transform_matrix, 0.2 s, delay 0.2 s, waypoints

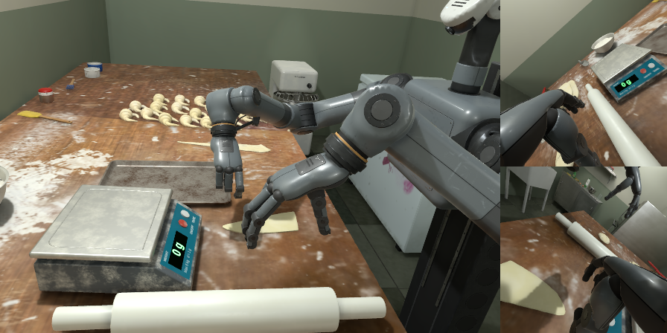R 577 -20 113, -1 -1 -100, -5 100 -1, 31, tips 17 14 109, 27 79 111, 6 44 75, -13 40 66. L 519 331 251, 0 0 -100, -100 0 0, 96, tips 17 13 122, 29 -106 123, 6 -107 125, -18 -107 121. Camera 657 805 590, -13 -89 -44, -99 11 7
right matrix: -0.999 -0.050 -0.007 0.577 -0.050 0.999 -0.008 -0.020 0.007 -0.008 -1.000 0.113; gripper: 0.031; thumb: 0.017 0.014 0.109; index: 0.027 0.079 0.111; middle: 0.006 0.044 0.075; ring: -0.013 0.040 0.066
left matrix: 0.000 -1.000 0.000 0.519 -1.000 0.000 0.001 0.331 -0.001 0.000 -1.000 0.251; gripper: 0.096; thumb: 0.017 0.013 0.122; index: 0.029 -0.106 0.123; middle: 0.006 -0.107 0.125; ring: -0.018 -0.107 0.121

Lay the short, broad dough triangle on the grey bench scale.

right matrix: -0.994 -0.111 0.001 0.576 -0.111 0.994 -0.005 -0.012 -0.001 -0.005 -1.000 0.049; ring: -0.013 0.040 0.067
left matrix: 0.000 -1.000 -0.001 0.520 -1.000 0.000 0.000 0.330 0.000 0.001 -1.000 0.251
